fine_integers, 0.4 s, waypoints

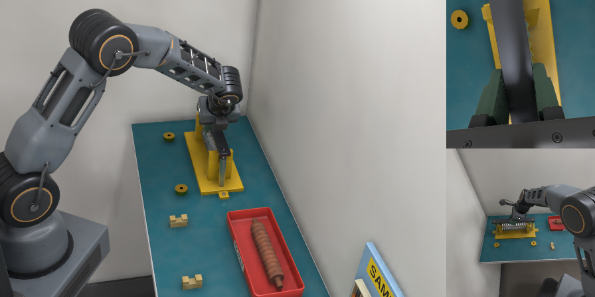R 543 -206 121, 41 27 -87, 54 -84 0, 28. Camera -534 -579 898, 76 24 -60, 35 -94 6
54338,-20572,12112,-27856,-8220,-7345,2774

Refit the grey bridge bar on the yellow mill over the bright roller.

54288,-20491,11183,-27859,-8229,-7375,1551
